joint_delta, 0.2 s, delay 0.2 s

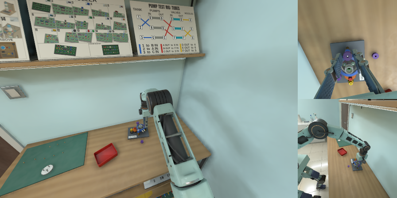R joints -13 57 -4 64 4 58 84, 655 124 883, 0 0 -100, -97 -26 0, 31. Torso joints 375. Base. Camera 10 130 1535, 85 -5 -52, -6 -100 0

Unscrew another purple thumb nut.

R443505391506607504939500 B500500500
